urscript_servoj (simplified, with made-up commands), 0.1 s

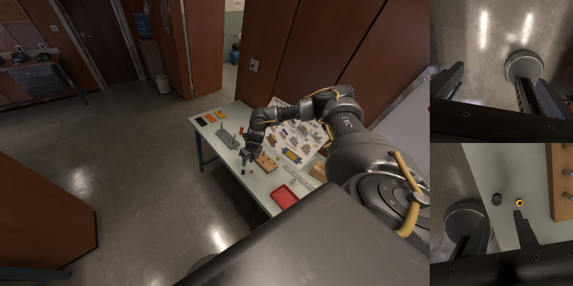R joints 86 56 -115 102 -62 -8 -48, 453 -418 112, 0 0 -100, 5 -100 0, 37. L joints -27 138 29 106 -69 37 136, 465 428 470, 0 0 -100, 0 -100 0, 110. Torso joints 905. Base. Head -28 46. Camera 120 -39 753, 62 -33 -72, -47 -88 0
right: servoj([1.4954, 0.9771, -2.0155, 1.7766, -1.0764, -0.1428, -0.8464])
right: rq_move(168)
left: servoj([-0.4789, 2.4065, 0.5122, 1.8417, -1.2086, 0.6500, 2.3818])
left: rq_move(0)
set_torso([0.905])
set_base([0.000, 0.000, 0.0000])
set_head([-0.4875, 0.8014])

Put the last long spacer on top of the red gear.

right: servoj([1.4596, 0.9593, -2.0178, 1.7449, -1.0451, -0.1535, -0.8606])
left: servoj([-0.4797, 2.4076, 0.5127, 1.8410, -1.2084, 0.6503, 2.3822])
set_base([0.000, 0.000, -0.0001])
